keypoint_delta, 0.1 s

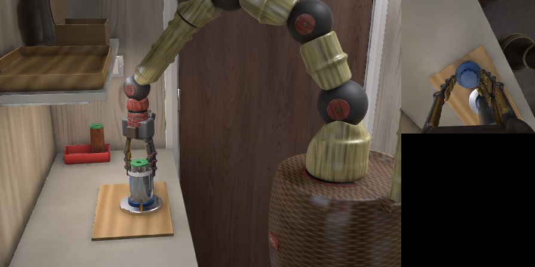R -195 602 1447, 0 100 0, 93 0 -37, 64. Base. Camera 676, 0 31 95, 100 0 0

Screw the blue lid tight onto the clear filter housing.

R501500500537500485463499514
